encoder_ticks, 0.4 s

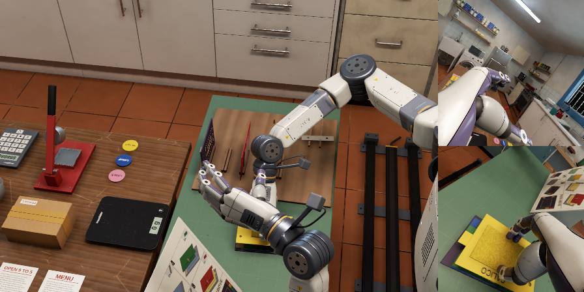R joints 81 54 -102 99 -64 50 116, 485 -176 53, 0 -1 -100, -6 100 -1, 49, tips 15 16 125, 23 78 125, 6 81 125, -10 43 56, -22 41 51. L joints 45 14 -18 131 26 -66 88, 532 29 487, 38 -92 -11, -88 -33 -34, 96, tips 15 12 123, 21 -106 124, 4 -106 125, -13 -107 122, -28 -104 102. Torso joints 688. Base. Camera 378 761 1304, 17 -69 -71, -98 -20 -4
2973,2657,884,3170,1320,2617,3368,49,15,16,125,23,78,125,6,81,125,-10,43,56,-22,41,51,2560,2210,1839,3537,2340,1296,3045,96,15,12,123,21,-106,124,4,-106,125,-13,-107,122,-28,-104,102,688,0,0,2048

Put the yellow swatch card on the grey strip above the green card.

2960,2652,882,3161,1317,2608,3360,32,16,26,123,23,75,125,6,74,124,-10,43,57,-22,41,52,2560,2210,1839,3537,2340,1296,3046,96,15,12,123,21,-106,124,4,-106,125,-13,-107,122,-28,-104,102,688,0,0,2048
